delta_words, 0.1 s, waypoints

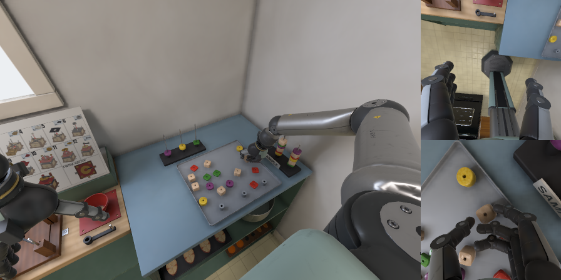R 209 694 629, -14 93 34, 98 17 -8, 7, tips 0 -39 145, 23 13 147, 0 -15 123, -23 -20 110. L -290 365 130, 0 100 0, 85 0 53, 126, tips 0 76 145, 23 -74 147, 0 -74 147, -23 -74 147. Base. Head -32 42. Camera 729, 0 67 74, 100 0 0

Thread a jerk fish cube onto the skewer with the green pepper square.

R down 9 near 1 tipaway 0 close 1t500500500i500500500m500500500r500500500 L right 1 near 1 tipaway 0 B500500500 E503502
